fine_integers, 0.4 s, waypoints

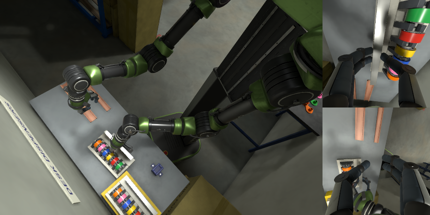R 640 -86 1116, -27 -25 -93, -72 -59 37, 27, tips 0 -23 146, 12 21 146, -12 22 147. L 558 100 936, 2 -8 -100, 87 49 -2, 14, tips 0 17 145, 12 -14 146, -12 -15 146. Base. Camera 577 347 1916, -29 -36 -89, -93 33 17
63983,-8587,111579,25145,-11890,-2012,2734,0,-2292,14553,1152,2120,14616,-1151,2184,14678,55804,9985,93628,15590,26560,-959,1448,0,1704,14452,1152,-1440,14623,-1151,-1469,14573,0,0,0

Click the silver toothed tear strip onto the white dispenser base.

64020,-8574,111574,25103,-11711,-2065,2749,0,-2322,14569,1151,2073,14606,-1152,2177,14703,55745,9922,93232,15584,26554,-971,11,0,651,14103,1151,-490,14278,-1151,-510,14218,27,-60,1
